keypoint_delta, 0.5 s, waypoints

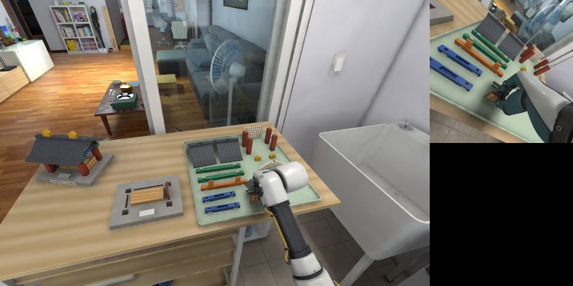R 163 582 465, 0 100 0, -23 0 97, 1, tips 15 38 124, 24 53 126, 6 54 125, -10 40 62, -21 39 55. Base. Camera 630, 0 60 80, 100 -1 0

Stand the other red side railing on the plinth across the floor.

R500444500500500504502500495t502517493i497490496m500492496r500500497l500501497 B500500500
